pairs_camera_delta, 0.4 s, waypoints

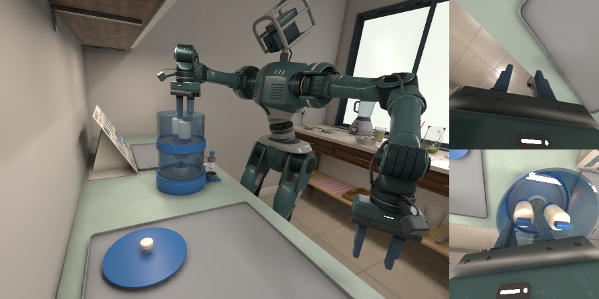R -145 -121 790, -6 96 28, -76 -23 61, 43. L 308 222 453, -7 96 28, -88 -19 44, 46. Base. Camera 407, 6 -96 -28

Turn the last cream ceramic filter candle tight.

R: position x=+0 y=+0 z=+0 rotation rx=+3.4 ry=-49.2 rz=-14.4
